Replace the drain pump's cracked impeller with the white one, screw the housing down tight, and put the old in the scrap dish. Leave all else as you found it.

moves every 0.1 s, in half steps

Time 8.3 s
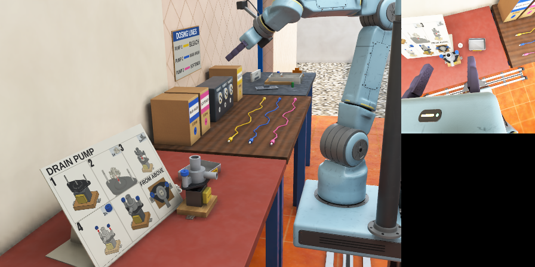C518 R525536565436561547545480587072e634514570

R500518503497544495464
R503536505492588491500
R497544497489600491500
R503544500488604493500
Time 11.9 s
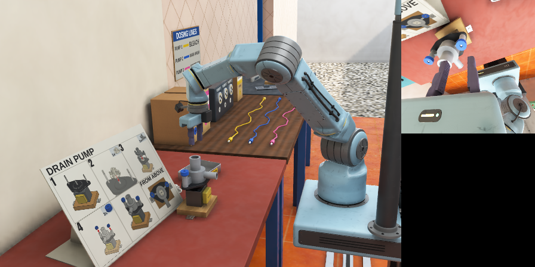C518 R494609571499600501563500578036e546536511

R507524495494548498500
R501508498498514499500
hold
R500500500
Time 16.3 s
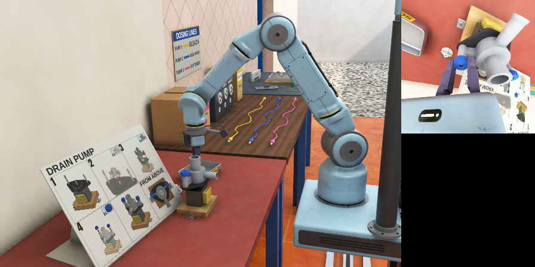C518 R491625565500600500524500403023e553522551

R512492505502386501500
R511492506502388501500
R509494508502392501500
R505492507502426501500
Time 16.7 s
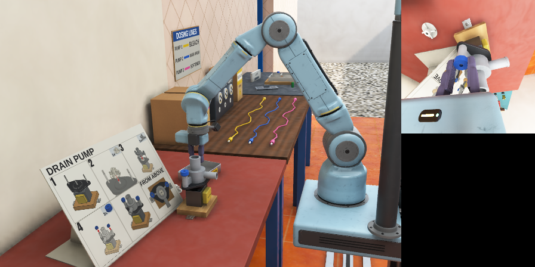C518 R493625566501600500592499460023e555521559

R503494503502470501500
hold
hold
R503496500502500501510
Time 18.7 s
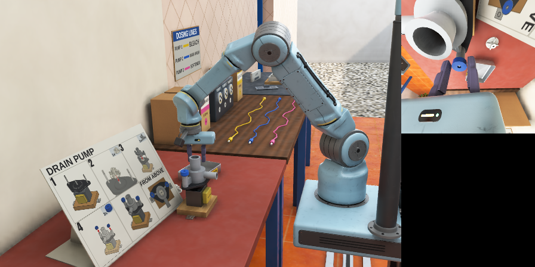C518 R487624568500600500404500526033e546528534

R507500514500612500500
R511502512500614500500
R511502509500614500500
R512500507500612500500
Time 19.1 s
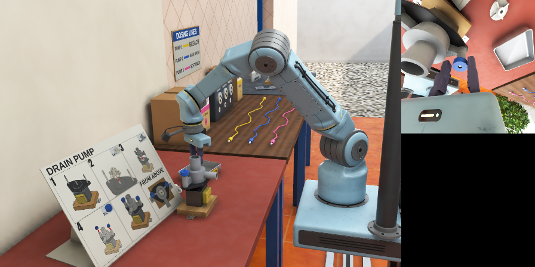C518 R489625571500600500448500586033e543533525

R515500504499614502500
R516502503499614502500e482538446
R514502499498610499500e480544442
R509500495498572499500
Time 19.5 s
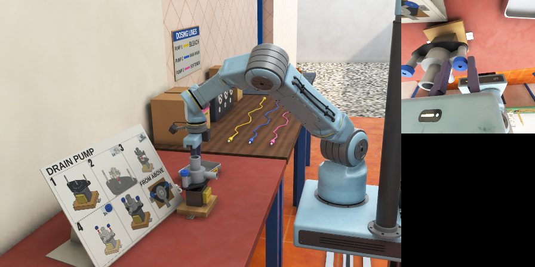C518 R492625571500600500538500592033e539541514

R504500498500528500500
hold
hold
R498500496500500500467
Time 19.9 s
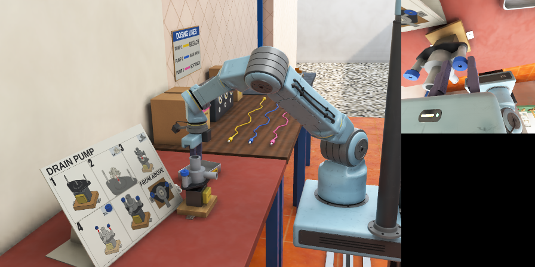C518 R492625571500600500543500590033e539542512

R497500495500492500500
R494500498500450500500
R487500500500406500500
R486498498500386500500
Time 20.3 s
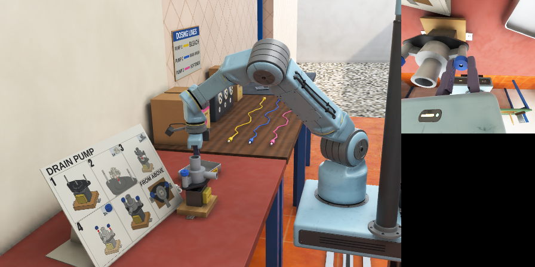C518 R491625571500600500497500600023e540538516

R485498496500384500500
R487498494500384500500
R486496491500382500500
R489496488502382501500
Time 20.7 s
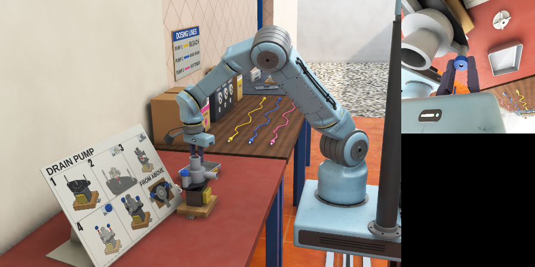C518 R489625570501600500428501570023e544531528

R490496487502382501500
R494494485500384500500
R497494485500384500500
R500494484500382500500
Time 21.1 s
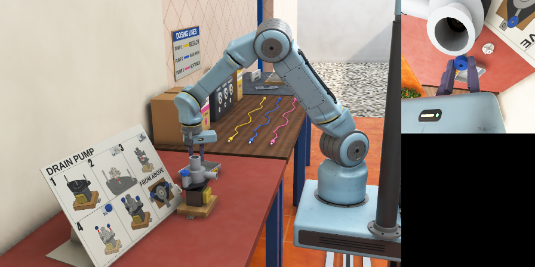C518 R488625567501600500402501478023e547526537

R503492484500384500500
R506492487500382500500
R507492488500382500500e518486528
R510492491500384500500e518488525
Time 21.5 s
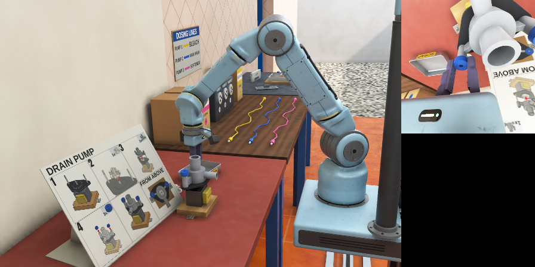C518 R489625565500600500456500410023e551523545

R512492492502382501500
R512492495502382501500
R513492497502384501500
R512492502502386501500
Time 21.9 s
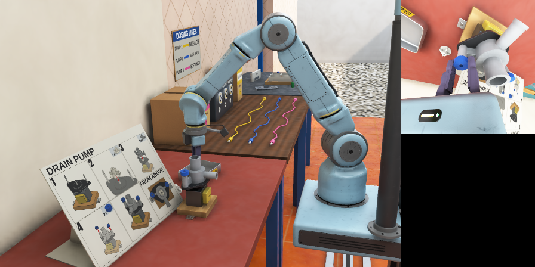C518 R492625565500600500541500409023e554522552

R510492503502388501500
R508492506502388501500
R506492508502386501500
R505492509502390501500
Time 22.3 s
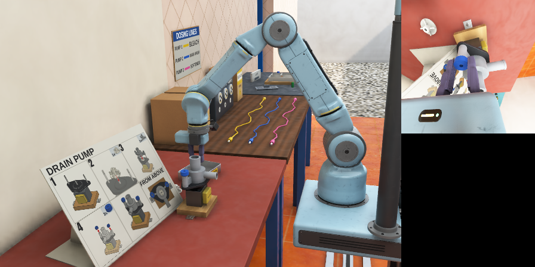C518 R493624566501600500592499462023e556521559

R502492510502396501500
R501492508502424501500
R499492504502468501500
R499492502502492501500
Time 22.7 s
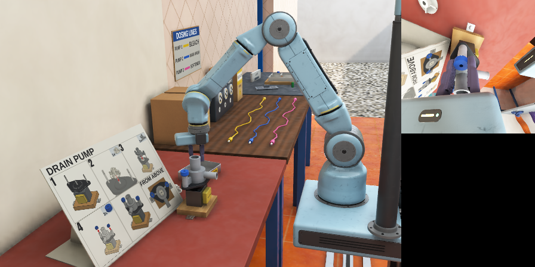C518 R494624568501600500599499516023e556521564

hold
R500492500500500503510
R502494501
R504498501502502501500
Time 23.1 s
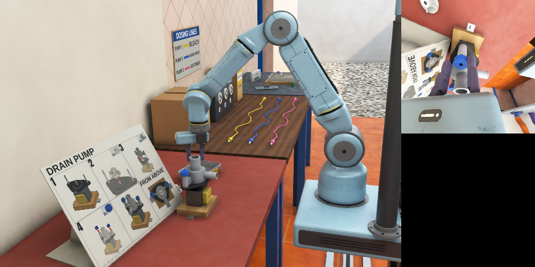C518 R494624568500600500599500517032e557521564

R505506497500530500500
R503504490500574500500e496498471
R499500486500600500500e492498462
R494500485498606499500e493502465
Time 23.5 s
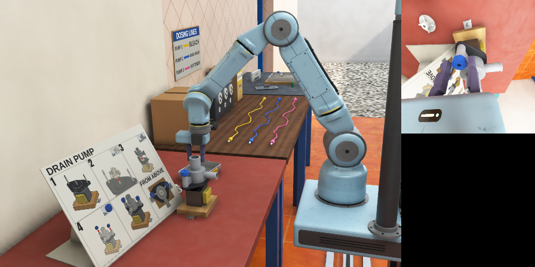C518 R494624566500600500591500459033e556520559

R493500489498606499500
R491500490500606500500
R489500491500608500500
R487502494500610500500
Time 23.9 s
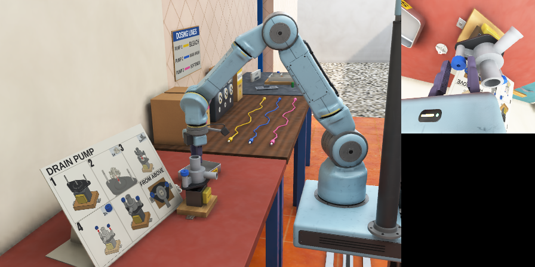C518 R492624564500600500532500405033e555521552

R486500498500612500500
R484500500498614499500
R486500504498614499500
R486502507500614500500
